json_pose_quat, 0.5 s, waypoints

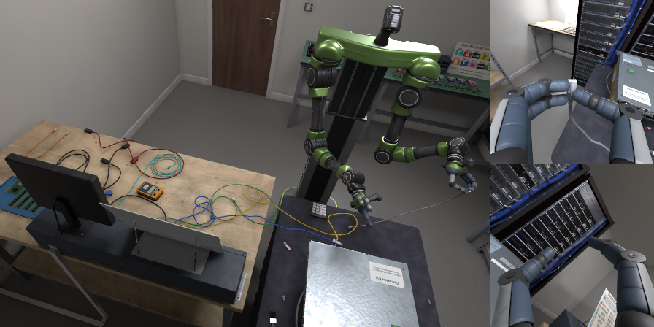R 722 53 1228, 91 1 42, -37 -48 80, 63, tips 0 -36 146, 12 32 147, -12 57 146. L 433 513 1206, 86 36 -35, 39 -92 0, 4, tips 0 9 127, 12 -12 130, -12 -13 130. Base. Camera 1466 -332 2107, -70 -11 -70, -24 97 8
{"right": {"position": [0.722, 0.053, 1.228], "rotation": [0.428, 0.461, 0.277, 0.727], "gripper": 0.063, "thumb": [0.000, -0.036, 0.146], "index": [0.012, 0.032, 0.147], "middle": [-0.012, 0.057, 0.146]}, "left": {"position": [0.433, 0.513, 1.206], "rotation": [0.114, -0.805, -0.162, -0.559], "gripper": 0.004, "thumb": [0.000, 0.009, 0.127], "index": [0.012, -0.012, 0.130], "middle": [-0.012, -0.013, 0.130]}, "base": [0.000, 0.000, 0.000]}

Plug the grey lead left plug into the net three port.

{"right": {"position": [0.721, 0.053, 1.228], "rotation": [0.426, 0.457, 0.272, 0.732]}, "left": {"position": [0.434, 0.582, 1.213], "rotation": [0.115, -0.805, -0.162, -0.559], "gripper": 0.000, "thumb": [0.000, -0.001, 0.121], "index": [0.012, -0.002, 0.125], "middle": [-0.012, -0.002, 0.125]}}
